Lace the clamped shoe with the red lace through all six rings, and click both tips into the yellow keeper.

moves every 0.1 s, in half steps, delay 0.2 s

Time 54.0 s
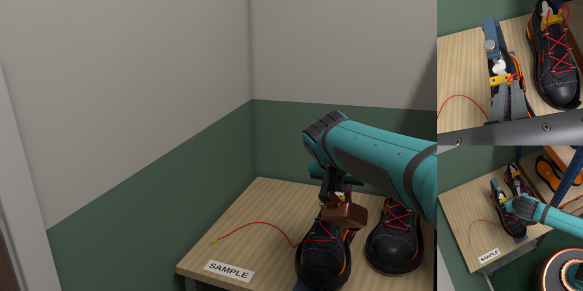C522 R567612452530576557588499453005

hold
hold
hold
R502506511
R504514522
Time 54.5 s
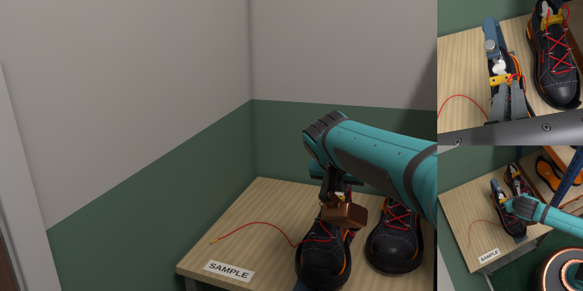C522 R567612452530576557588499453005

R504520529
R504520527
R500518517
R500514507503500499500
R500514500
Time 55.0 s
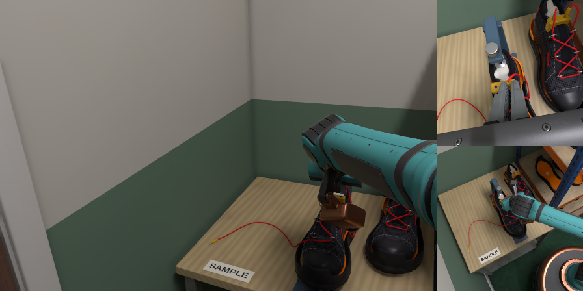C522 R568616457530577557588499453005

R501514498
R501518498
R501520498
R499518497
hold
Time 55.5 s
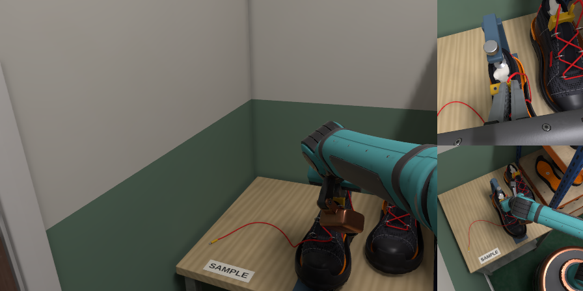C522 R568619458531575558588500453005

R499512497496500502500
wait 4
R499512497
hold
hold
R499504497
R499498497
R499496497
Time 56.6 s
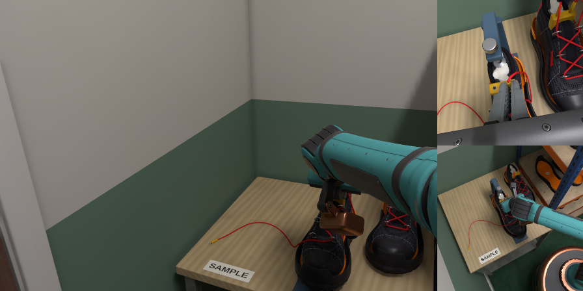C522 R568620458531575559588500453005

hold
hold
R499496497500500500510
R499496497500500500509
hold
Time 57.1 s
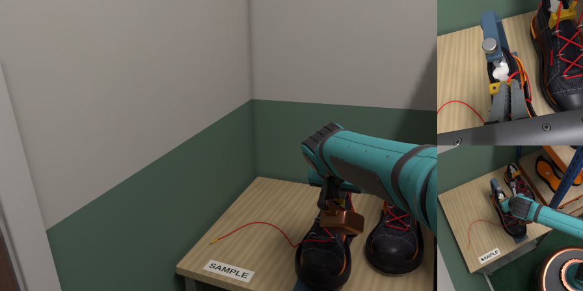C522 R568620458530576557588500453005

hold
R499494494
R494480484
R486462471501504503500
R472452462503518517500
R462452463505538535500
